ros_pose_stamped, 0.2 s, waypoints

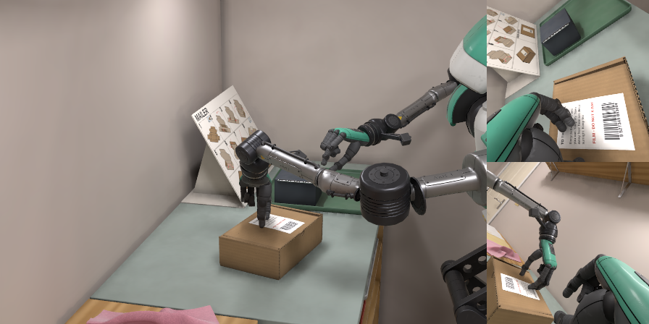R 459 -158 174, 55 45 -71, 55 45 71, 10, tips 15 29 124, 15 64 125, 7 44 74, -10 40 66, -21 39 59. L 613 21 92, 0 9 -100, -5 100 9, 43, tips 15 -18 124, 24 -75 125, 6 -76 125, -10 -40 66, -22 -39 59. Base. Camera 455 1573 736, 12 -94 -31, -99 -13 -1
right_pose: {position: {x: 0.4589, y: -0.1578, z: 0.1737}, orientation: {x: 0.395, y: 0.835, z: 0.346, w: 0.163}}
right_gripper: {position: 0.0102}
right_thumb: {thumb_x: 0.0148, thumb_y: 0.0289, thumb_z: 0.1243}
right_index: {index_x: 0.0152, index_y: 0.0643, index_z: 0.1254}
right_middle: {middle_x: 0.0067, middle_y: 0.0438, middle_z: 0.0741}
right_ring: {ring_x: -0.0102, ring_y: 0.0399, ring_z: 0.0661}
right_little: {little_x: -0.0214, little_y: 0.0393, little_z: 0.0590}
left_pose: {position: {x: 0.6130, y: 0.0212, z: 0.0921}, orientation: {x: 0.023, y: -0.999, z: -0.044, w: 0.001}}
left_gripper: {position: 0.0428}
left_thumb: {thumb_x: 0.0153, thumb_y: -0.0176, thumb_z: 0.1243}
left_index: {index_x: 0.0237, index_y: -0.0751, index_z: 0.1248}
left_middle: {middle_x: 0.0064, middle_y: -0.0758, middle_z: 0.1251}
left_ring: {ring_x: -0.0100, ring_y: -0.0402, ring_z: 0.0661}
left_little: {little_x: -0.0217, little_y: -0.0393, little_z: 0.0593}
base: {forward: 0.0000, left: 0.0000, turn_left: 0.000}

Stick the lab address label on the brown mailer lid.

right_pose: {position: {x: 0.4596, y: -0.1580, z: 0.1733}, orientation: {x: 0.394, y: 0.837, z: 0.342, w: 0.164}}
right_gripper: {position: 0.0096}
right_thumb: {thumb_x: 0.0148, thumb_y: 0.0290, thumb_z: 0.1243}
right_index: {index_x: 0.0152, index_y: 0.0642, index_z: 0.1254}
right_middle: {middle_x: 0.0066, middle_y: 0.0433, middle_z: 0.0735}
right_ring: {ring_x: -0.0103, ring_y: 0.0404, ring_z: 0.0647}
right_little: {little_x: -0.0211, little_y: 0.0392, little_z: 0.0591}
left_pose: {position: {x: 0.6129, y: 0.0223, z: 0.0932}, orientation: {x: 0.026, y: -0.998, z: -0.048, w: 0.004}}
left_gripper: {position: 0.0455}
left_thumb: {thumb_x: 0.0152, thumb_y: -0.0173, thumb_z: 0.1243}
left_index: {index_x: 0.0237, index_y: -0.0753, index_z: 0.1257}
left_middle: {middle_x: 0.0065, middle_y: -0.0815, middle_z: 0.1264}
left_ring: {ring_x: -0.0101, ring_y: -0.0402, ring_z: 0.0664}
left_little: {little_x: -0.0208, little_y: -0.0389, little_z: 0.0584}
base: {forward: 0.0002, left: -0.0002, turn_left: -0.001}
